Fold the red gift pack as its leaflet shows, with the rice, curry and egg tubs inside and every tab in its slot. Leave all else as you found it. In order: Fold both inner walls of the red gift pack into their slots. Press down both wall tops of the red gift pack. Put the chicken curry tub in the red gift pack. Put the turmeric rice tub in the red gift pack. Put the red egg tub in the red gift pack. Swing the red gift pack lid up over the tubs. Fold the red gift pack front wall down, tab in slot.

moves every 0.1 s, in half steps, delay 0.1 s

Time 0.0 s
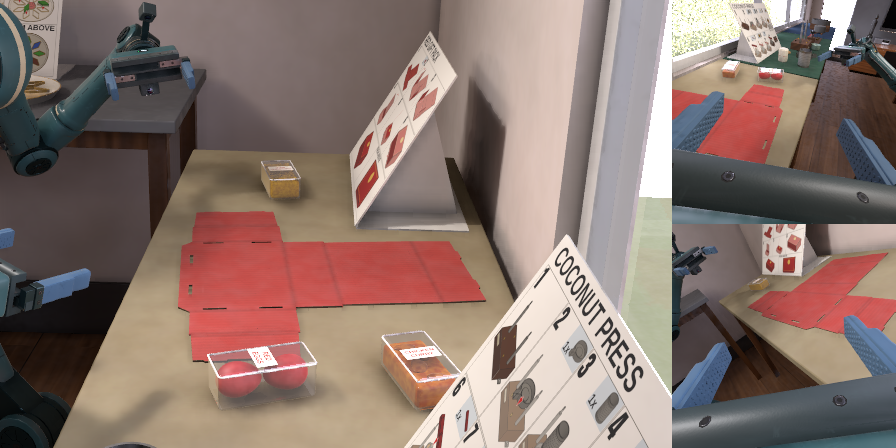C521 R426605504548514587585517450110e335631476 L432585628530514406405512471110e361629686

hold
B502499504
B506497514
B511493529
B516490543
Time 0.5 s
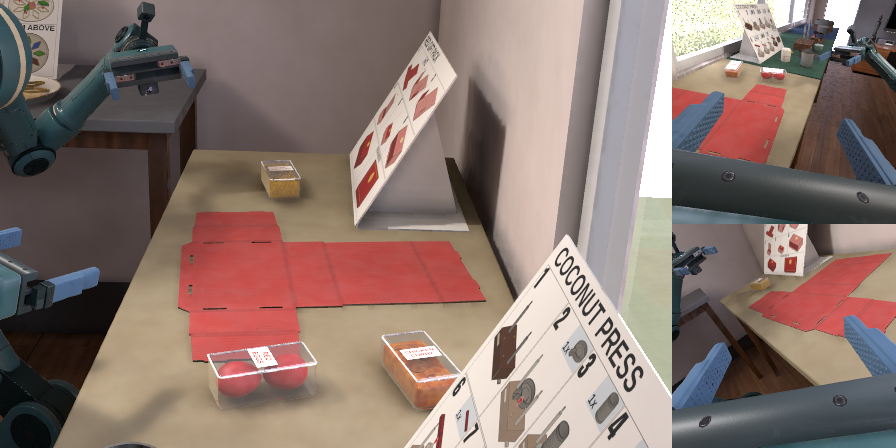C521 R431605506544514589587517454110e341631474 L431585630535513407406512467110e358629685

B521488554
B525487562
B527485570
B528485573
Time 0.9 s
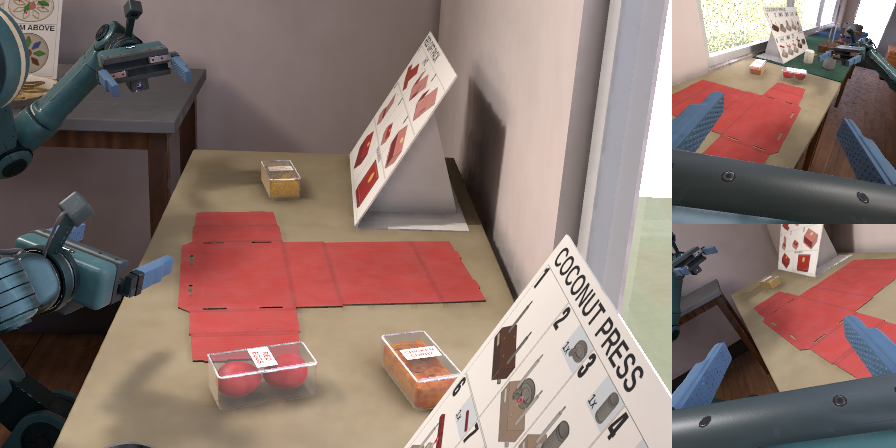C521 R451605517527514595594517471110e369631469 L429585639551513415414512450110e346629679

B528485572
B528485569
B525486564
B522488555
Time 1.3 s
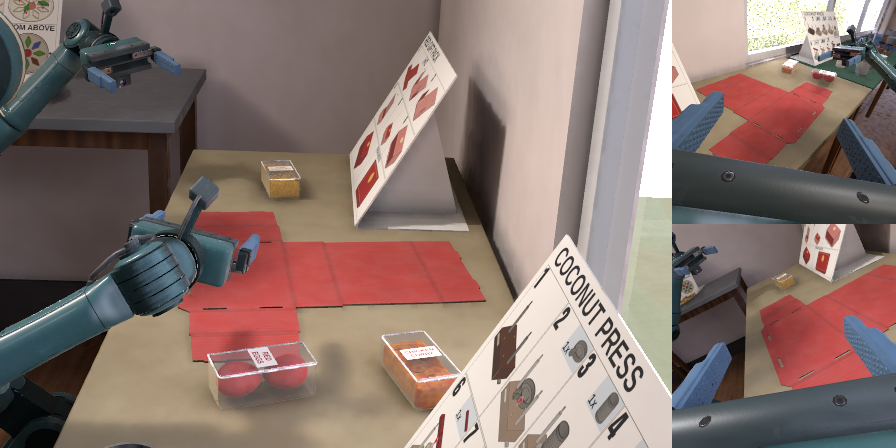C521 R471605534506514599598517492110e401631470 L424585648568514428427512433110e335629670

B517491544
B512493532
B506496518
hold
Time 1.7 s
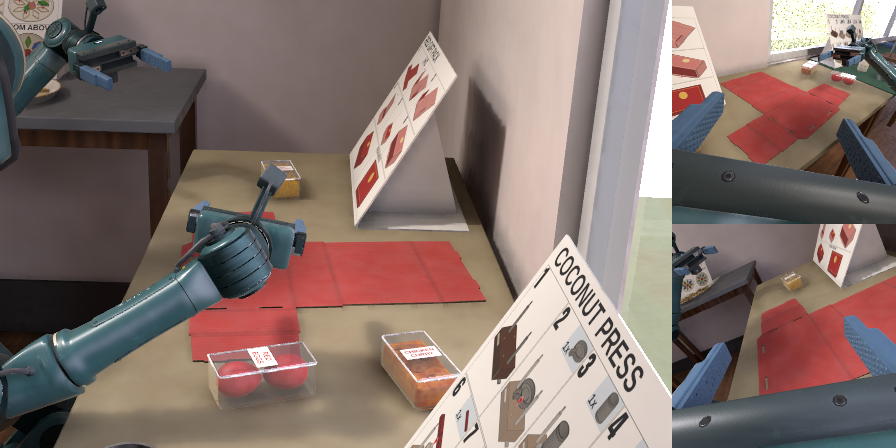C521 R480605543496514599599517502110e417631472 L421585652575514435434512426110e330629665

hold
hold
hold
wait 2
L506500503501498499500
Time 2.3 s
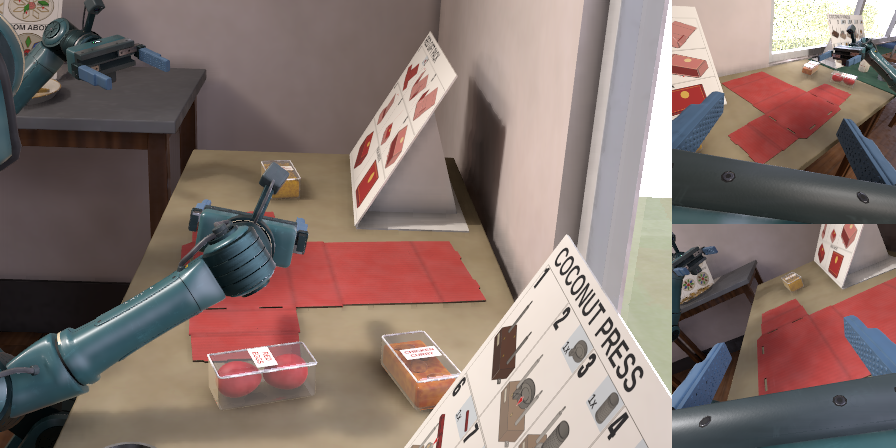C521 R479605543496514599599517502110e416631472 L421585652575513435434512426110e330629665

L514500505506496494500
L524500509510494490500
L533500515515492484500
L544500520519488480500
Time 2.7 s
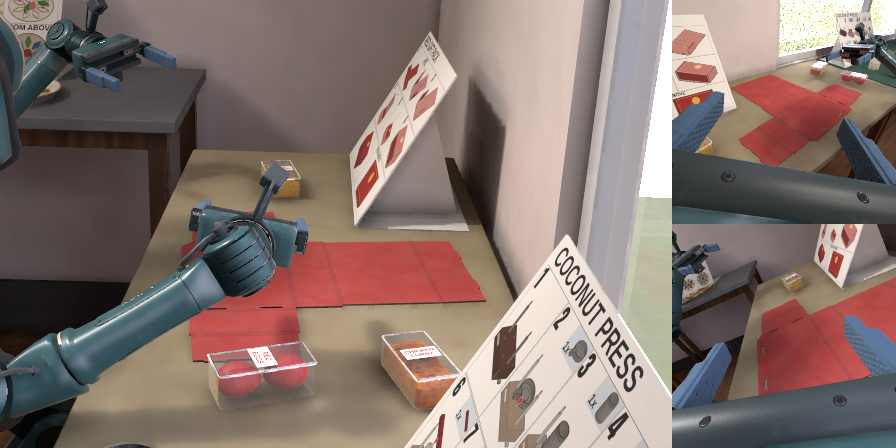C521 R479605543496514599599517502110e416631472 L426585654578512439438522425110e333630666

L554498521525486477500
L560494524530484474500
L567490528537480469500
L573486531543478466500
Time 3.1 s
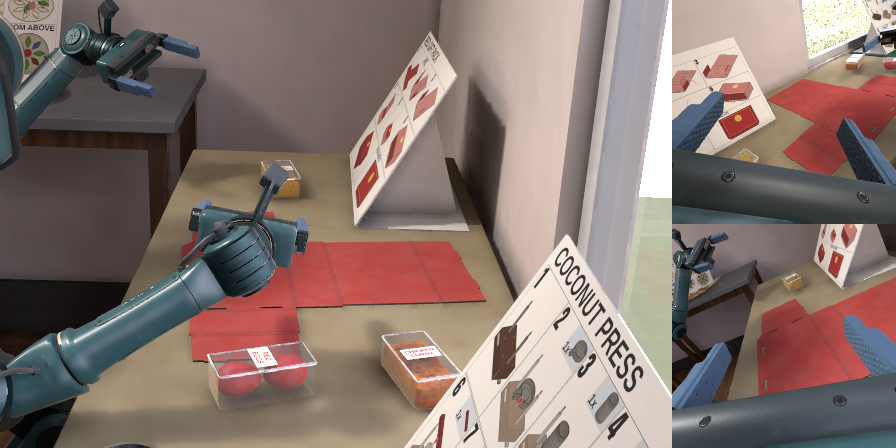C521 R480605543496514599599517502110e416631472 L437585659586509449451546426110e337630668

L577480529551476463500
L578474528560474460500e553504511
L577464524565472457500
L574456521572470456500
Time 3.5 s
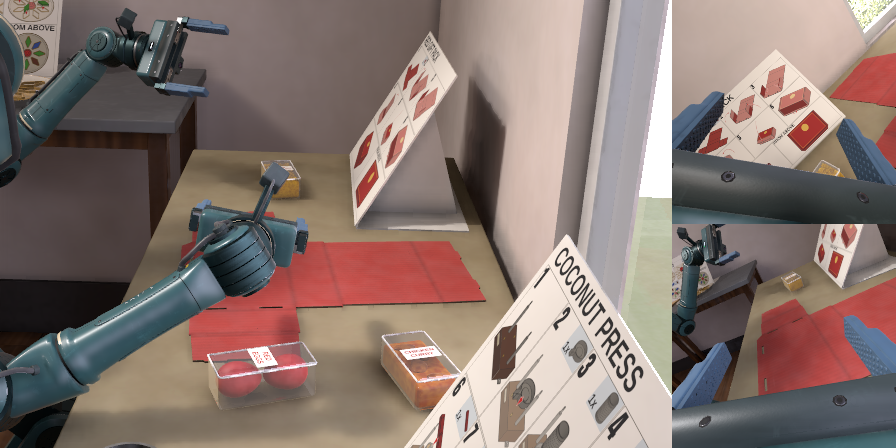C521 R480605543496514599599517502110e416631472 L456579666595499470486586452110e351631672

L570446514580468454500
L562440507588466454500
L554434499595464452500
L545430490602462454500
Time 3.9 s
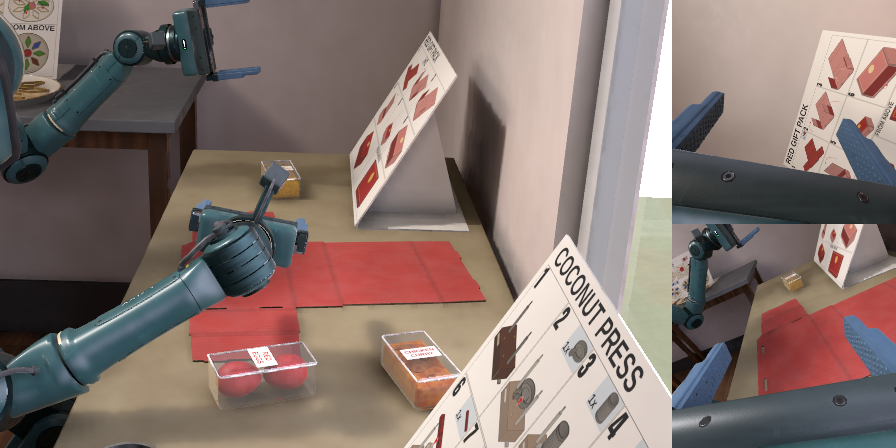C521 R480605543496514599599517502110e416631472 L471566667597479486523596516110e362628676

L535432481608460454500
L526438472615458455500
L518448464619456456500
L510458457622454456500
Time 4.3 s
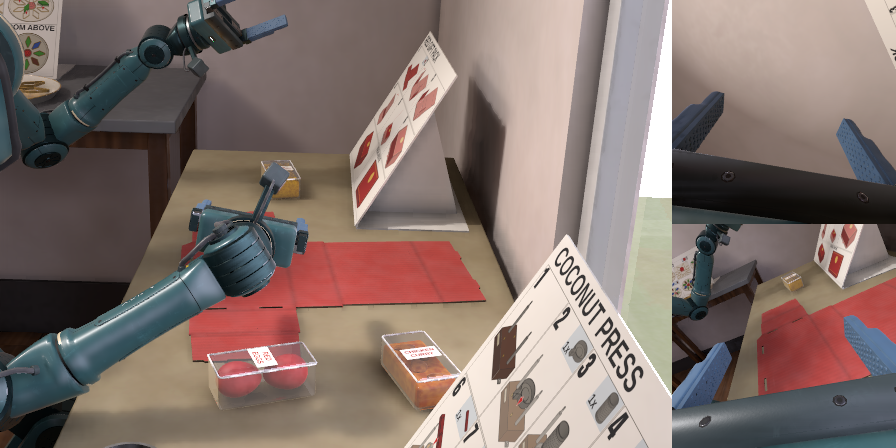C521 R480605543496514599599517502110e416631472 L477554663591460488532548582110e368623680

L506472450623456455500
L504490443622460456500
L503508442621462457500
L501524441619466459500
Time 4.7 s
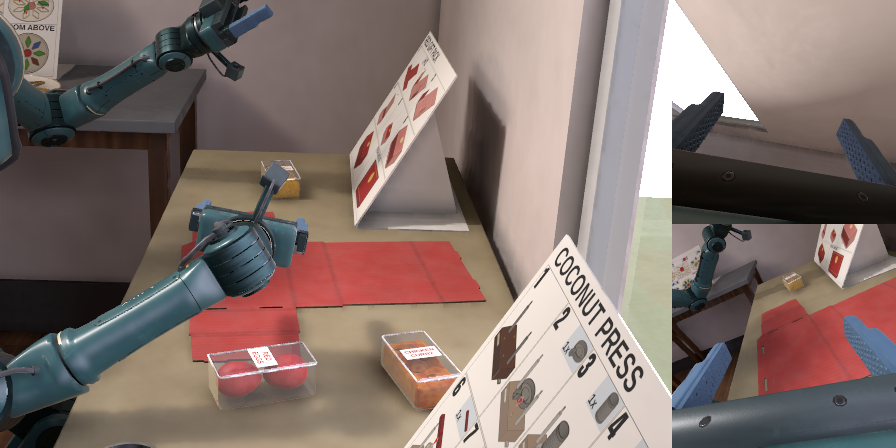C521 R480605543496514599599517502110e416631472 L478549652581449471502453588110e371614686

L500540445616472459500
L502554452612478461500
L502566460607482463500
L499572469600488465500
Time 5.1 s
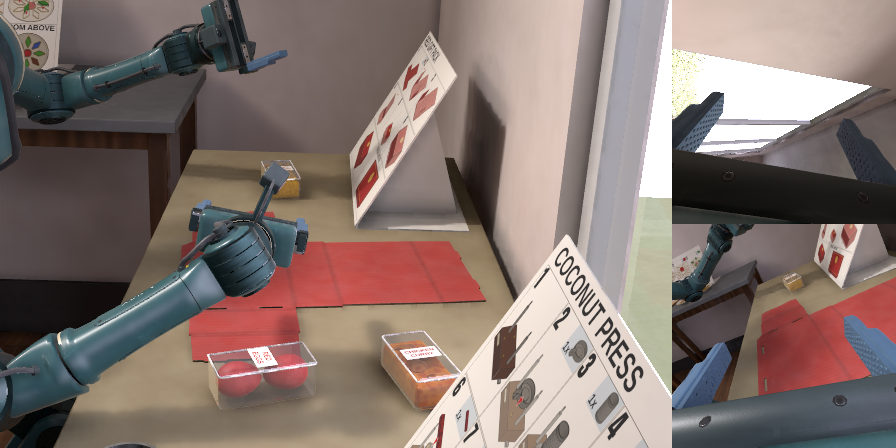C521 R480605543496514599599517502110e416631472 L479559640575463446467407519110e370605691

L498578479594494468500
L497578489587498472500
L496574499574500477500e490466513
L496570504565502481500
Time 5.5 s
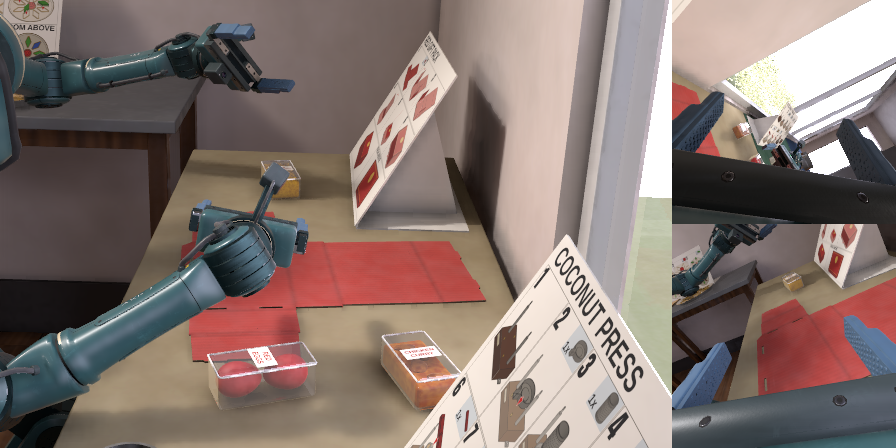C521 R479605543496514599599517502110e416631472 L478577636572492431446431452110e368597694

L495564509558504486500
L493552510548504488500
L495540511537504491500
L497532509527504495500
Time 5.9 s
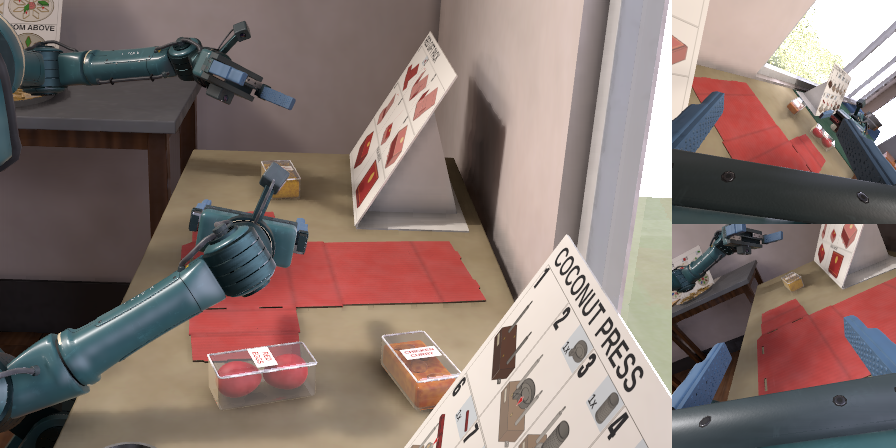C521 R479605543496514599599517502110e416631472 L477589638570511429439458433110e366593695

L499518504516502498500
L499506501
L499500501
hold
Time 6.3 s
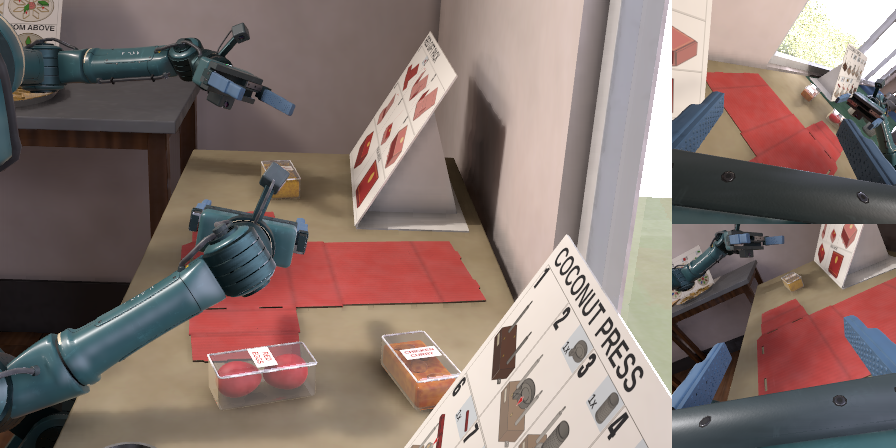C521 R480605543496514599599517502110e416631472 L477591639569515430438463431110e366593696

L500500500500500500500
hold
R503506497493510504500 L500510497504496507500
R506516494485520510500 L498524493510490515500
R505520491479524513500 L497530492515488519500
R507520493478526515500 L496534493515486519500
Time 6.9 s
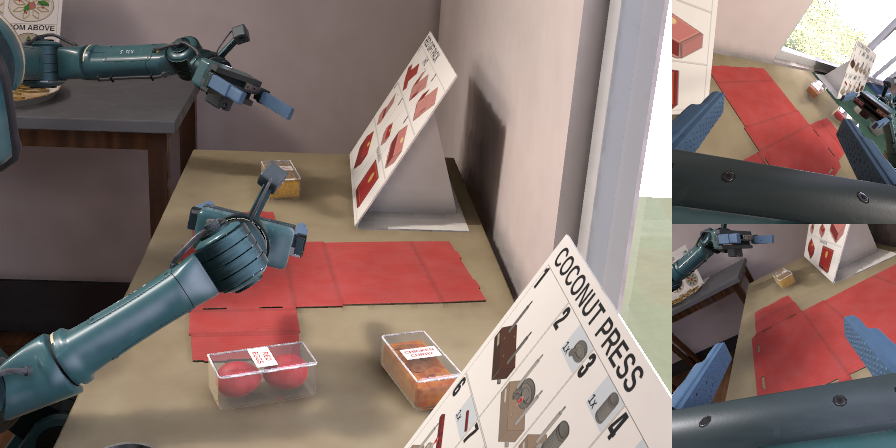C521 R480607543503520598598520493110e415630470 L476594638571522433442463427110e366590696

R508518491479528513500 L494534494515486519500
R507520490479528513500 L494532494515486519500
R507520490479526513500 L497530494515488519500
R507520490478526515500 L497532494513488521500
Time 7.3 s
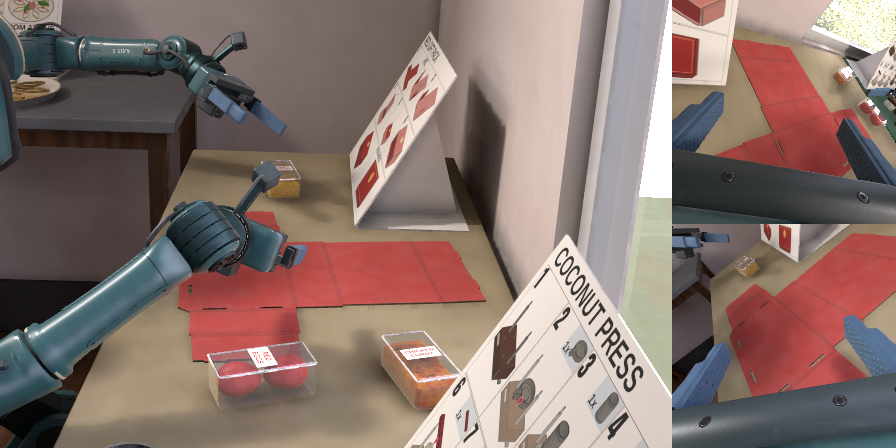C521 R482612541521539590590528467110e411627462 L475602636572541445457464417110e367585697

R505520489478526515500 L496532493513486521500
R505520489479528513500e503486489 L494532494515486519500
R505520489479528513500e506488494 L494530494515486519500
R504520487478526515500 L494530494515486519500
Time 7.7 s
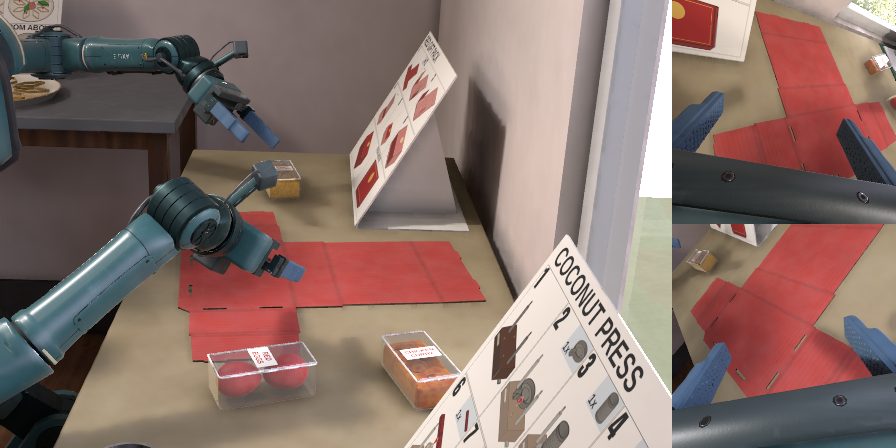C521 R483616538534555576578529445110e412623459 L474609635569557456470468410110e372587696

R504520487478526515500 L493530493515488519500
R503520489479526513500 L494530494515488519500
R503520489479526513500 L494530494515486519500
R502518486478526515500 L493530493515486519500
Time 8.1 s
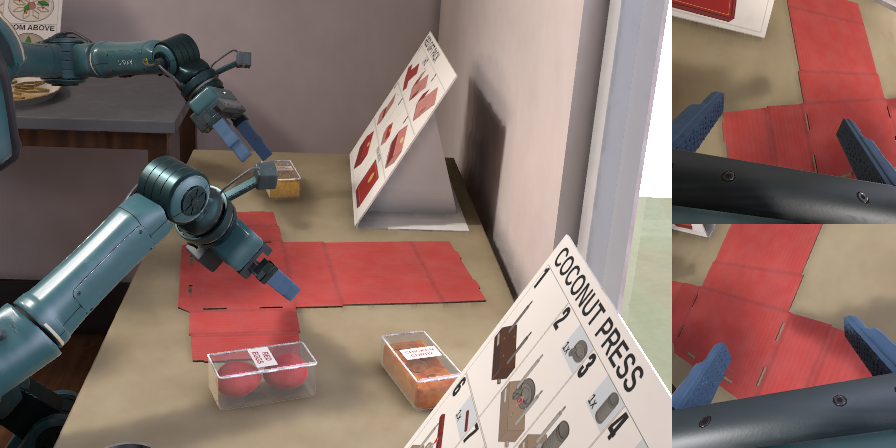C521 R484620536540569561564526428110e415621458 L473614633564570468482474405110e378589695

R502518486478528515500 L491530495515488519500
R501518487476528513500 L491528495515488519500
R501518487479526513500 L491528495513486521500
R501518487479526513500 L493528493513486521500e548502479
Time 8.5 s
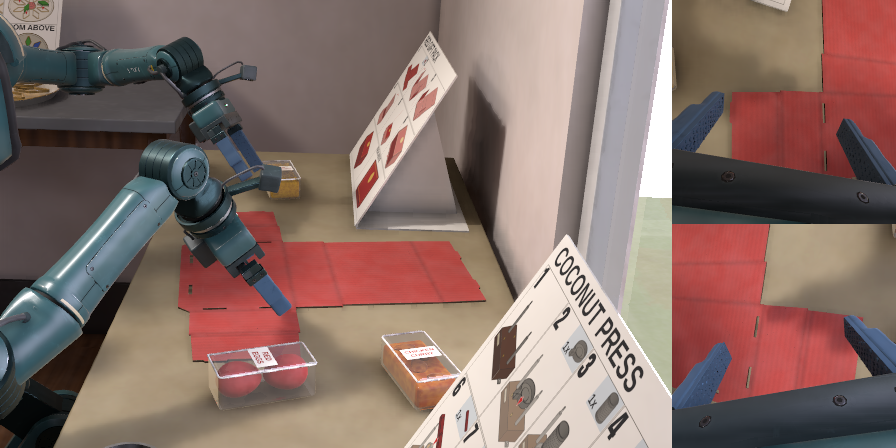C521 R485624532543583536543517411110e422618462 L471622632554583484496484401110e389593690

R500520486478526515500 L493530493516488521500
R500516486479526513500 L491528495515488519500
R500510492486518509500e520488514 L493518496510492512500
R500504497
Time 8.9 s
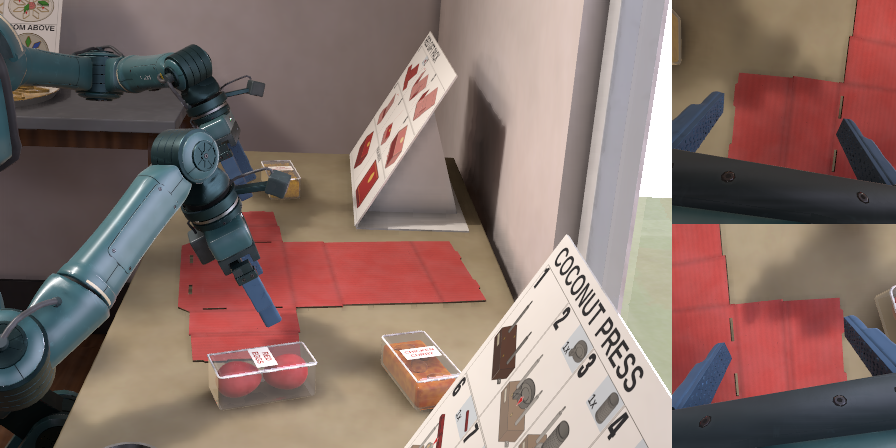C521 R485628530540590517525507403110e427617467 L469627631543590497506493400110e396594687

hold
hold
R503514497496498516500e514486502 L503516503498502517500
R504526493492496531500e527472506 L504528504497502533500
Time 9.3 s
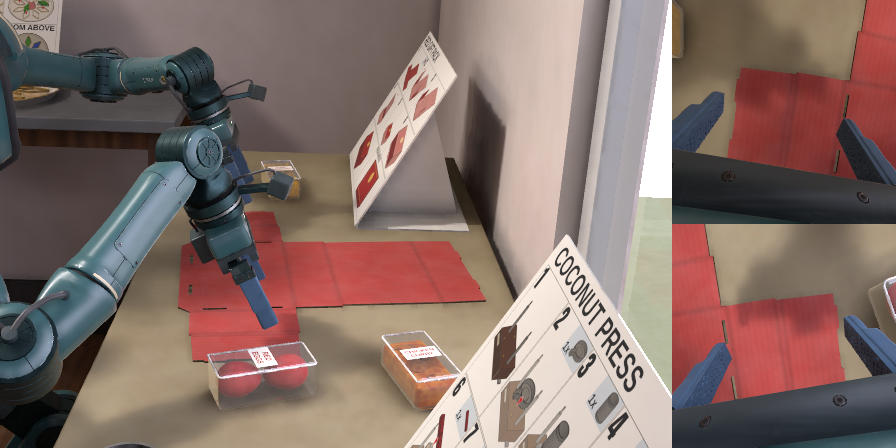C521 R485629529538592513522505403110e429615467 L469628630540592499507495400110e399594685

R505530491492496537500e530468509 L507532504498504537500
R504530493492498537500e530470512 L506530506498504537500
R504528493492498534500e530470515 L506530506498502537500
R504528493492498531500e526472516 L506530506498502534500
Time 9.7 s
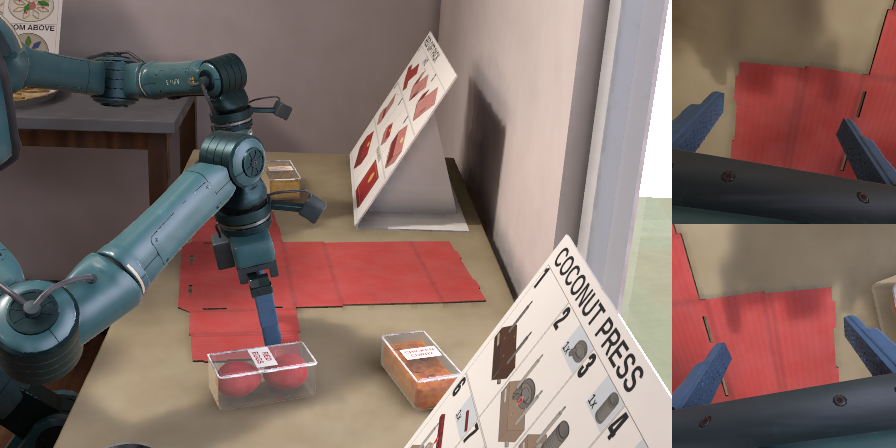C521 R486636528511599508523505403110e436608470 L470635632513599496506495400110e407595679

R501530496495498520500e516478507 L503530503498502520500
R500530500e504486496 L501530499
R499518504e501494496 L501520496
R499508510 L503506491
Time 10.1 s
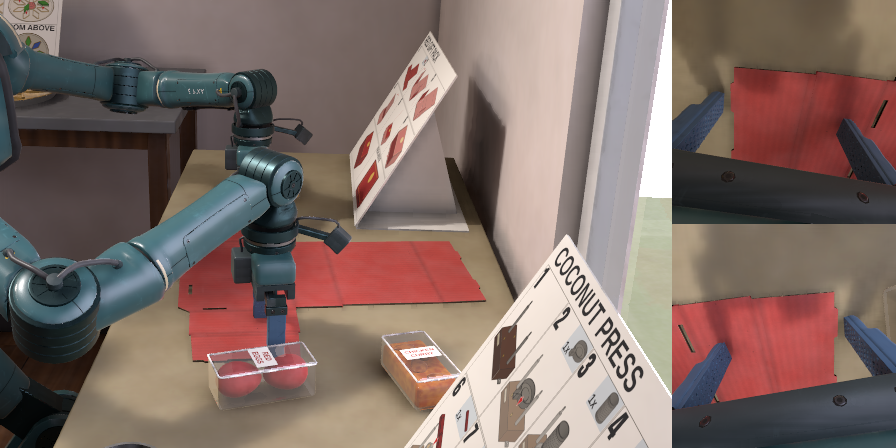C521 R486641527499600504523504403110e438604470 L471641632501600495506495400110e409596677

R498508514 L502504486
R498506517504500498500e501496499 L502504483499502499500
R499504516508500488500e492490479 L503502489498500487500
R499502513512500476500e478498465 L501500493498500473500
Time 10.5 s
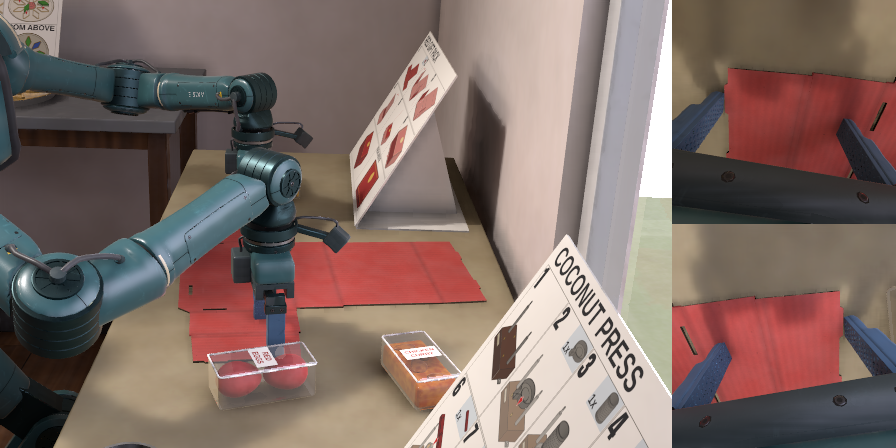C521 R486641528501600502523502403110e438602469 L471642630502600497506497400110e409597677

R499502513513498469500e471504461 L501498493499500466500
R499500513513498469500e468510464 L501498493499500466500
R499500513513498469500 L501496493498500468500
R499496513512500470500 L503494491498500468500
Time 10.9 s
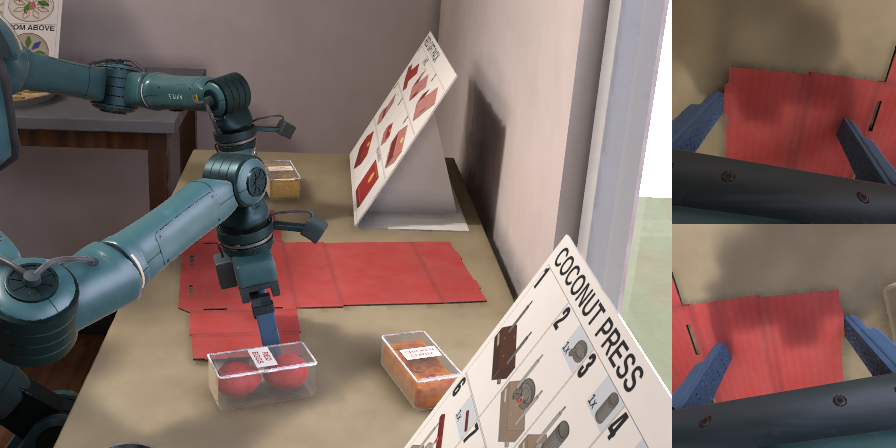C521 R486641528524597508522502403110e432603461 L471641631525597498506496400110e401597682

R500488511512504470500 L504486490499496466500
R503480514512508467500 L505478489501492467500
R502468518509510467500 L507468484501490467500
R501462523509510470500 L508462480501490467500
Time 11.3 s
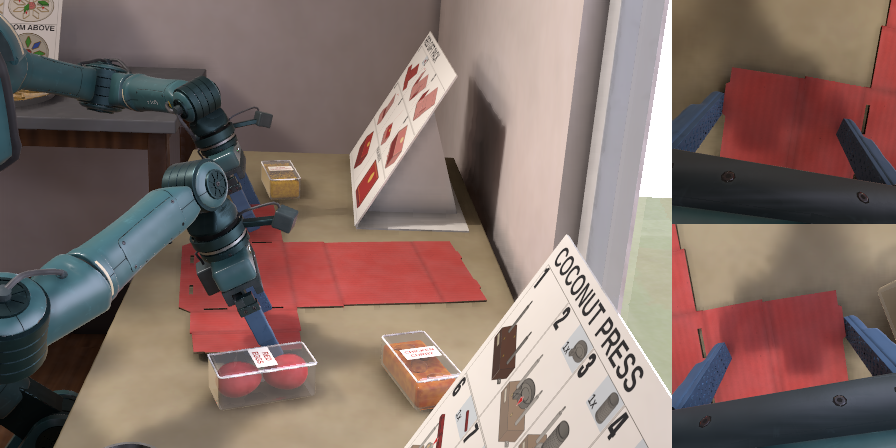C521 R487638529543589511519503402110e428604458 L472639630545590501510497401110e397598685

R499462527507504481500 L506460476498494479500
R496464530506500494496 L504464470496500493496
R495472528506498503500 L504474470493502502500
R495484526507498507482 L502484474492502506485
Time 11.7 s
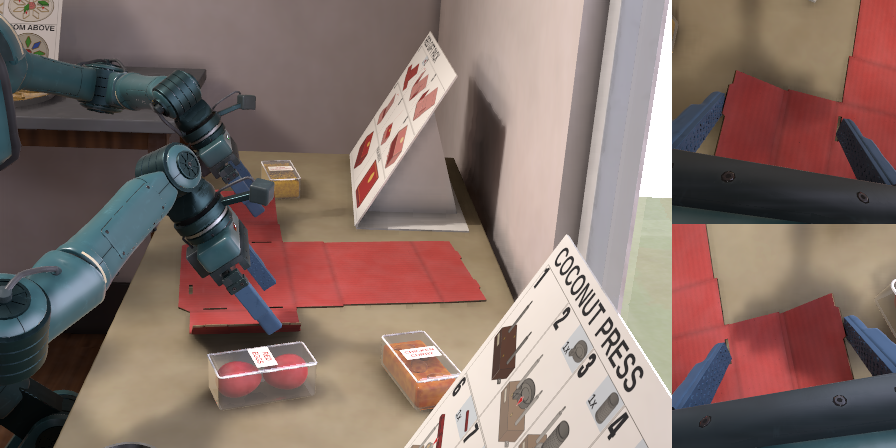C521 R487629533556582511514504401107e430604460 L473630626557582505515496401107e399598683

R498496520506498506500 L502496480
R499504516503498503479 L502504486499502501479
R499508513 L503508489
R499508510499500499478 L501508490500500500479
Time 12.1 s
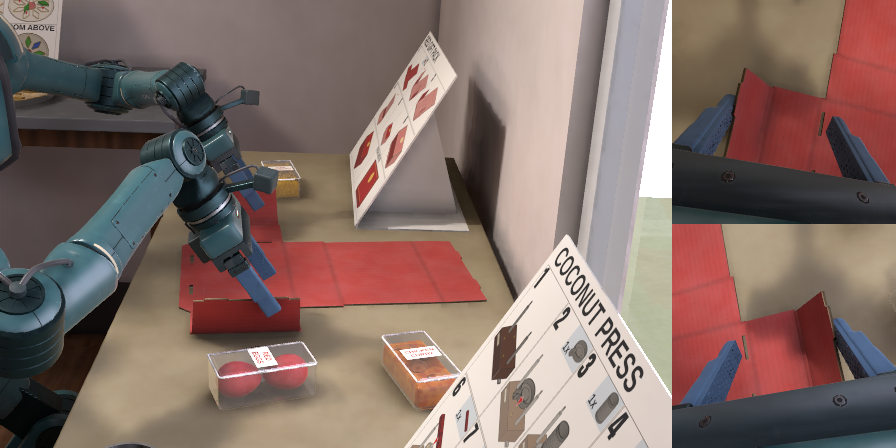C521 R487629536553584513515506401079e432605462 L474629623555584503514494401079e402598682

R499510507496500499500 L501510493503500500500
R499510504497498500478 L500512497504500501478
R499514501497498500500 L500512500504500501500
R500510497496500499479 L500508503503500500478
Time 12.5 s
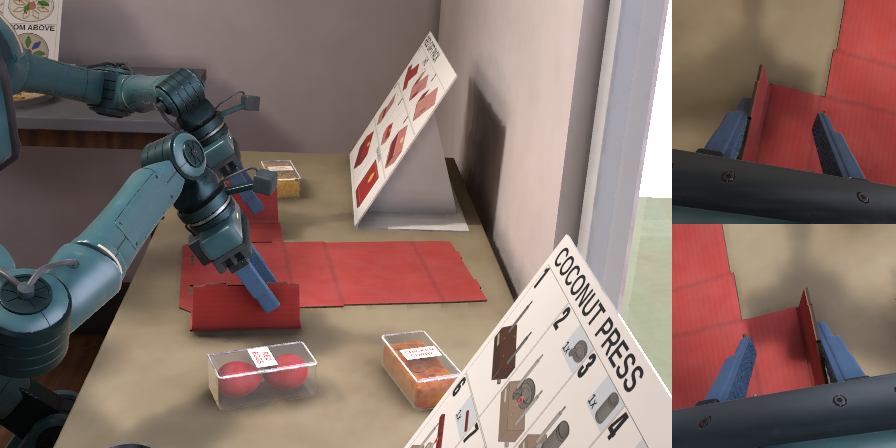C521 R486630537553584511515504401053e432605463 L474631622554584505515496401054e403599681

R500508494496500499500 L499508507503500500500
R500506492497500500478 L497508509504502501479
R501506484496500502500 L498506514504502504500
R501506482497500503500 L496506518
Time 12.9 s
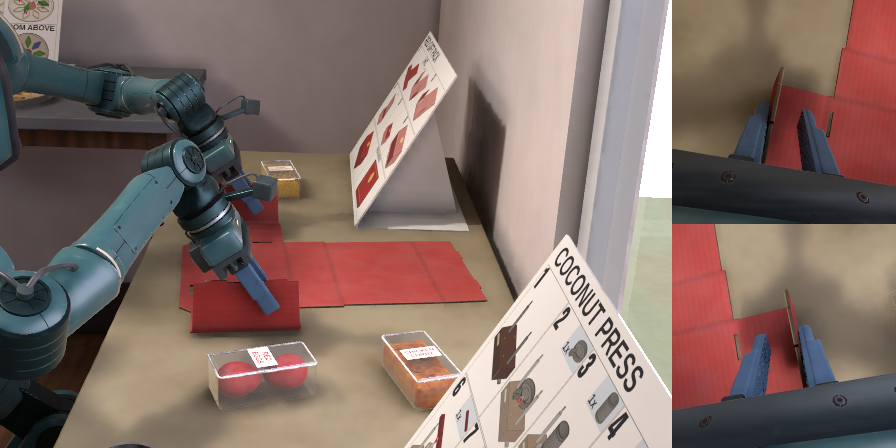C521 R487632535554584507515500401020e432605462 L474633625554584508514501401019e402599681

R501502487 L498504514501500501500
R501500496499500501500
hold
R501500501500500500483 L500500500500500500482
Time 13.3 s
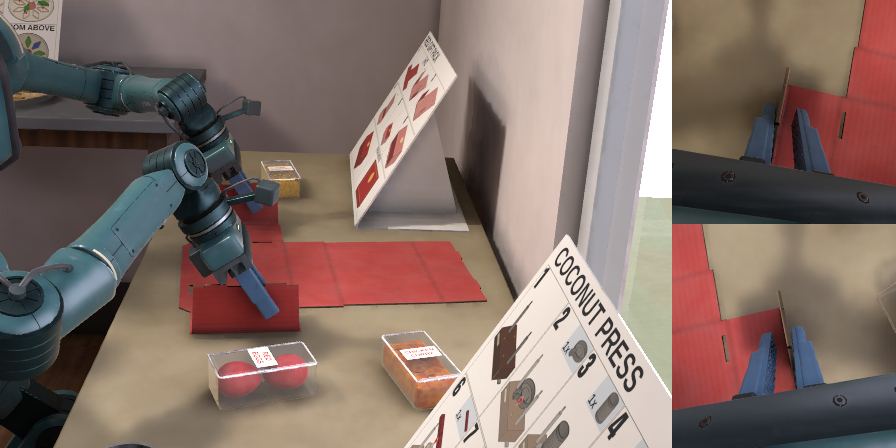C521 R487633532553585506515498401017e431605461 L473633627553585509514502401018e401599682

hold
hold
hold
hold
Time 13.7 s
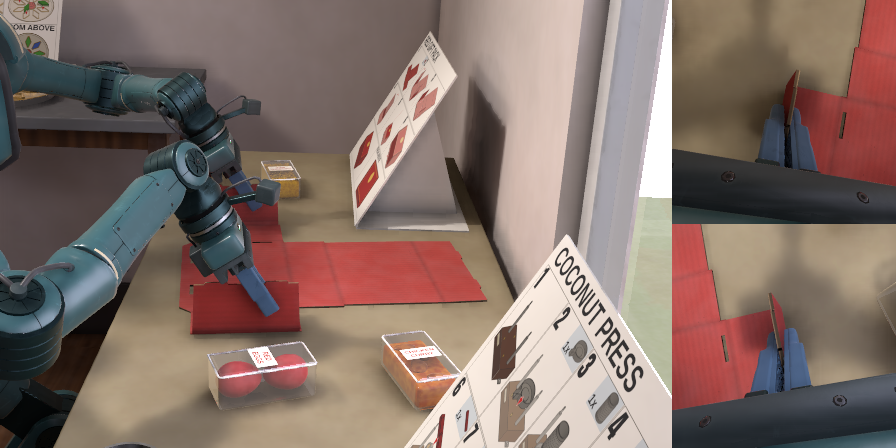C521 R487633532552585506515498401003e431605461 L473633627553585509514502401002e401598682

hold
R499484507496500499500 L501484493504500501500
R498468514489500497500 L502468486511500503500
R496458527486500498500 L505458474514500502500
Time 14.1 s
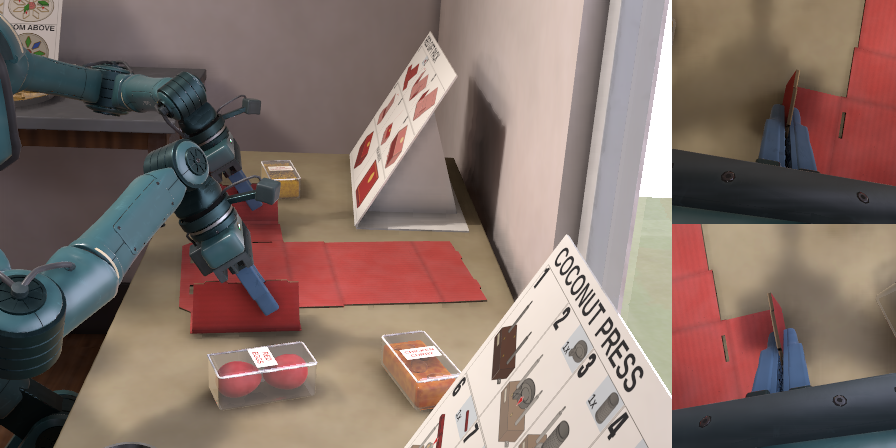C521 R487631533553585503514495401002e434604464 L473631626552584512514505401002e404597680

R494454538484500496500e548470548 L506454462516500504500
R491458553483498498500e555450558 L507456449517500502500e568462452
R492466564483498498500e557442568 L508466439518500504500e572444445
R490480571480498498500e551444579 L510480432518500504500e571440435
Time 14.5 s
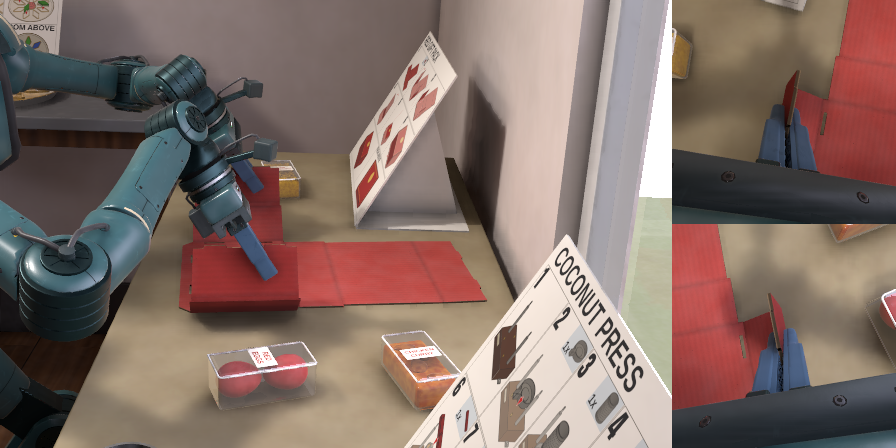C521 R486621540555583490514479403002e445594477 L475621619550583525514521403002e418589670

R489494570480498498520e542448581 L510494432520500502520e563444431
R494504547490498499500e522470552 L506502456511500503500
R499506516499498499500 L504506484
L500500497499500499500
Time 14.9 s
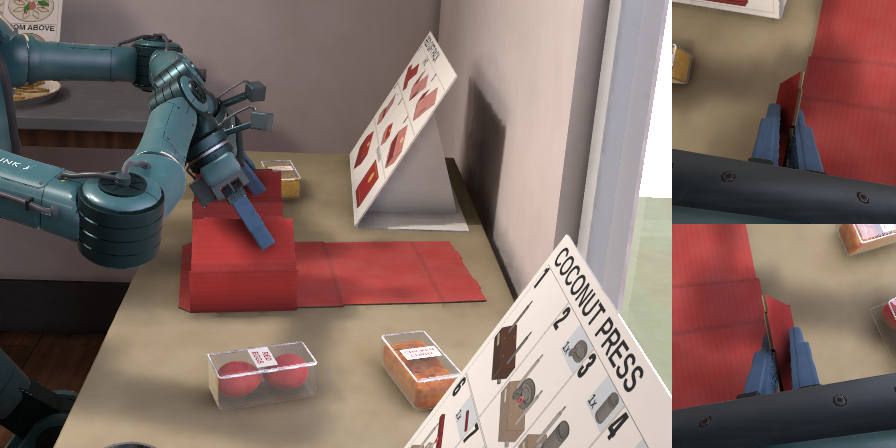C521 R484619551556580480513467407021e451587488 L476619608548580536514533407018e427582660

R500500503504500501514 L500500497496500499514
R500504508517500502500e497496483 L503504491483500498500e489494514
R499508516530500504519e492494468 L502508486472502495519e482490527
R498508520537500505500e488504464 L504508482464502494500e478502532
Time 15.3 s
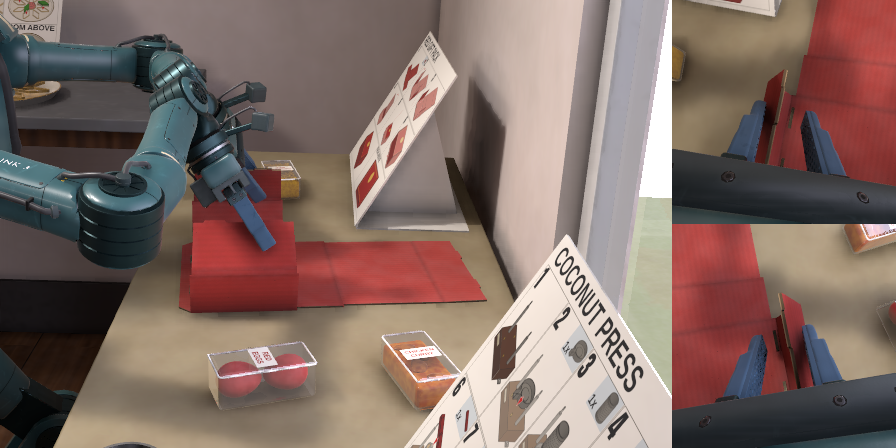C521 R484619553556582487514475404041e450586485 L476619607550582529514525404041e425581663

R496508521536500506517 L504508479463500495517
R496506524533498506500 L504506476467500497500
R496506524528498505505 L504508476472500498505
R496508521524500504500 L504508479477502498500
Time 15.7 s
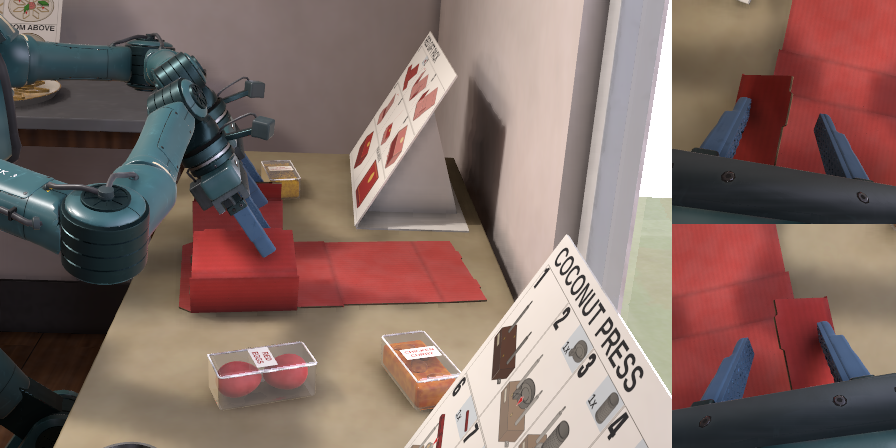C521 R483620557552585508515500401064e448589479 L477620602553585508515500401064e421585668

R498512517517500502493 L502510483483502498493
R497514511 L503514489490500499500
R500516506501500501481 L501516496497500500481
R500516497497500500500 L499514504504500501500
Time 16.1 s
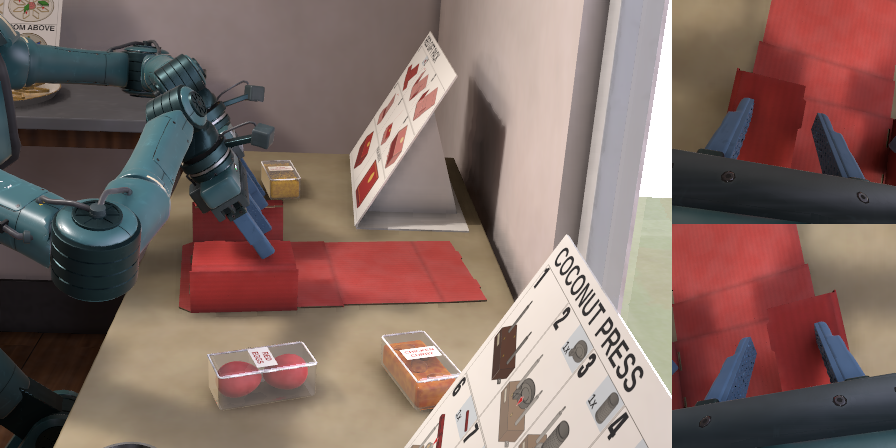C521 R483621560552584516515510402057e447592478 L477622599554584499514490402057e420587669

R503512489493500502480 L499512513507500501481
R504510484490500502500 L499510516509500503500
R504508484487500499483 L499510516511500503483
R502510486479500496500 L500510514521500504500
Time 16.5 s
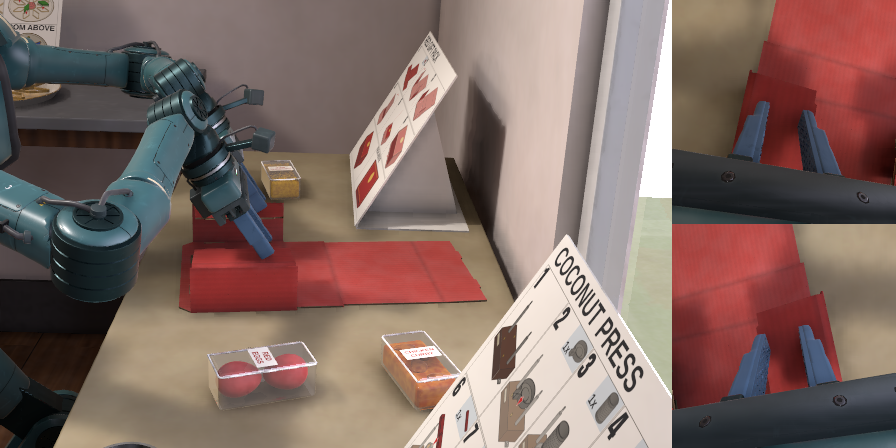C521 R483623558552585512515505401024e447591478 L477623601554584503514495401025e420586669

R502508486470500496512 L499508516530498506511
R504506482479502499500 L498506520523498505500
R504504476492502500529 L496506524509500503525
R504504473 L496502527
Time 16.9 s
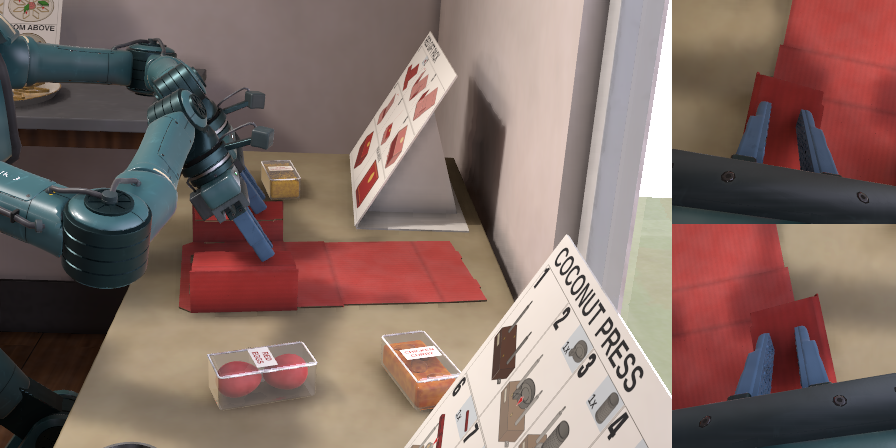C521 R484624555554584500514490402031e448589481 L477624604551584516514510402035e422585667

R505502474500500500525 L496502527500500500521
R504502476 L498502526
R504500476497500500521 L498502523501500501519
R502502486497500500500 L499502516
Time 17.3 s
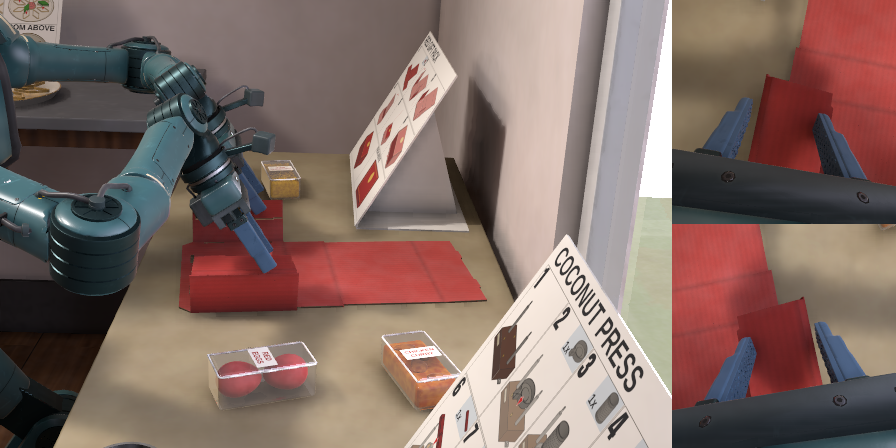C521 R484624549554584500514490402065e446589475 L476624610552584516514510401065e419584671

hold
R501502499
R501502499501500501500 L501502501
R501506496507500501500 L502506504493500499500
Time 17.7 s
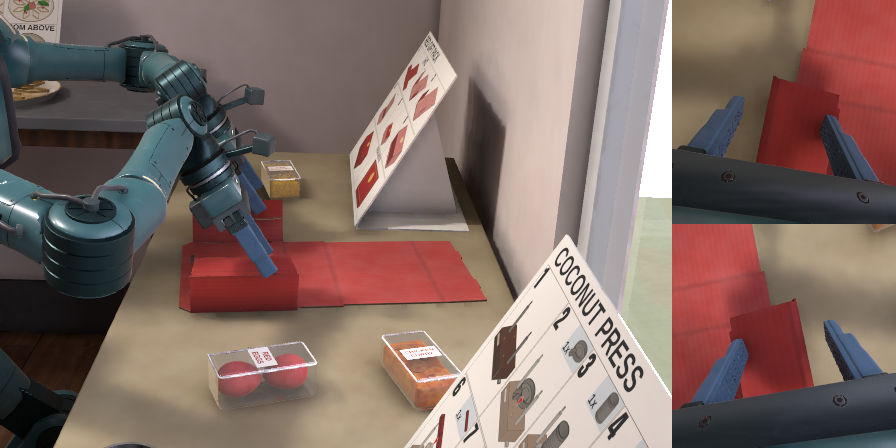C521 R485624548554584499515490402075e446589475 L476624611551584516514510401075e418584672

R503512494516500501500 L500512506484500496500
R501514493520500502500 L499514507482500496500
R501514496517500502489 L500514506483500498489
R500518503511500503500 L500518497489500500500
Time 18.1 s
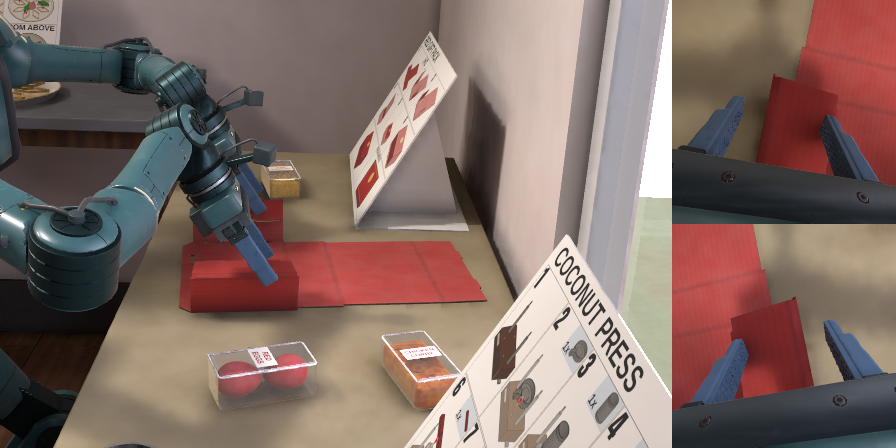C521 R485626547552585509515501401074e442592469 L476626612553585506514499401075e413587677

R499520510504500501480 L501522490494500500478
R499520513497500503500 L502520486501500501500
R498518514492500503483 L504518487507500504483
R499520513492500503500 L504520487507500507500
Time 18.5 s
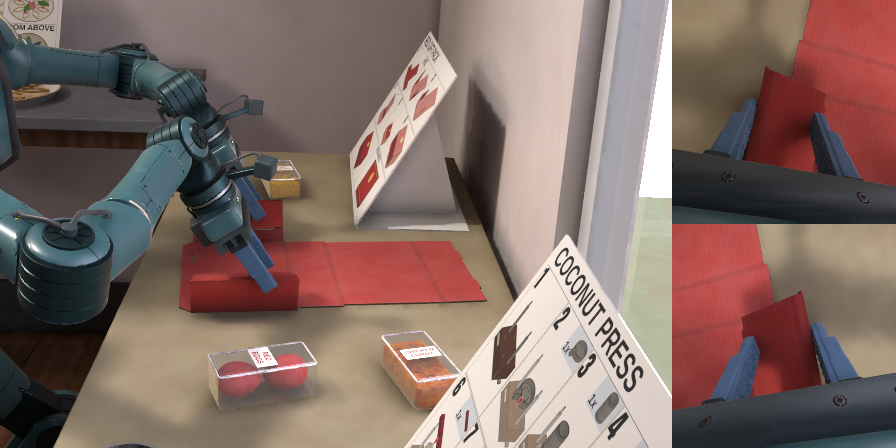C521 R485629549551585511515504401051e442593469 L476630611553585504514496401051e413589676

R499522513494500503497 L503522489504500507497
R499526510496500507500 L501524490502500507500e511500488
R499528510497500509500 L503526491500500508500
R500526506499500507500 L503524494499500507500
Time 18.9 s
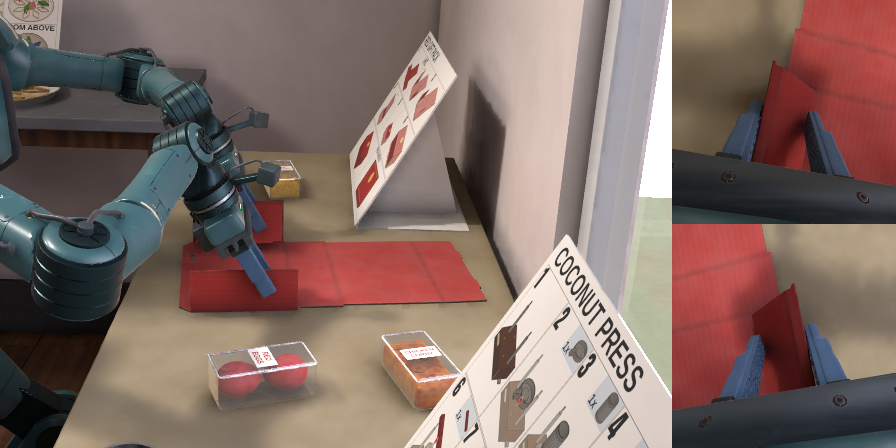C521 R484634551548587507515500401040e444595474 L476634608549587507514500401041e417590672

R500522506497500506484 L500522494502500504483
R500514506490500502500 L501514496510500504500
R500506503483500498470 L501506499516500504490
R500502503480500498500 L501502499518500504490
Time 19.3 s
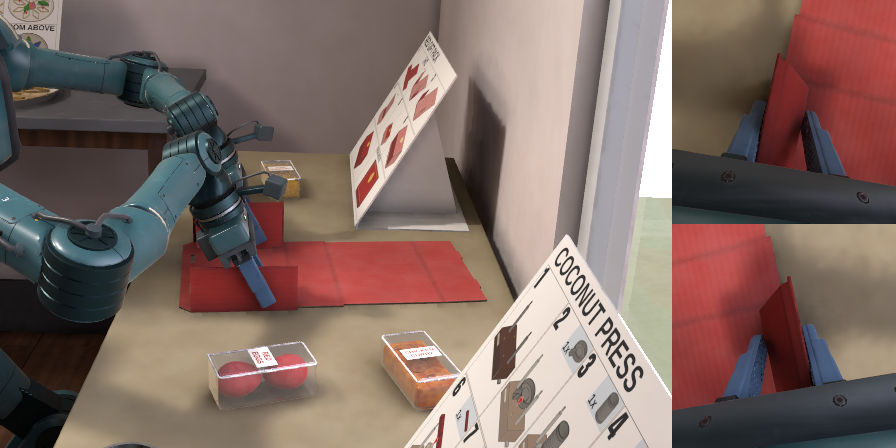C521 R484638553545589504514498401035e445596477 L476638607545589509514503401035e418591670

R501502499480500498500 L500502500520500502490
R501504493496498499500 L499502507506500500490
R503504489514498500500 L499504513489500497490
R500504492526498502500 L498504514476500496490
